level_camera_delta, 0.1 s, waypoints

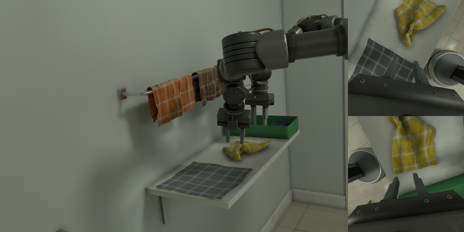R 307 417 1461, -9 99 -10, -73 0 68, 38. L 171 407 1245, 1 92 39, 94 12 -31, 39. Base. Camera 1339, -3 23 97, 99 12 0

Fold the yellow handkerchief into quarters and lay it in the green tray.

R500503499500500500500 L504503502504491499500 B500500500
